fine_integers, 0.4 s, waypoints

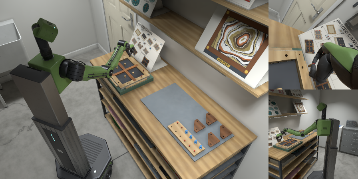R 741 -210 104, 12 -21 -97, 98 16 9, 0, tips 18 36 106, 19 54 108, 7 45 63, -10 43 56. Base. Camera -741 -989 1294, 64 33 -70, 42 -91 -6
74075,-21009,10364,18928,22127,-1161,0,1776,3609,10559,1882,5402,10752,676,4466,6292,-1000,4310,5592,0,0,0

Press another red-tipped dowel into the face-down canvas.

74271,-20407,8883,18803,22207,-1046,7,1867,4258,10257,1996,4780,10424,674,4469,6285,-999,4318,5595,-1,0,-1
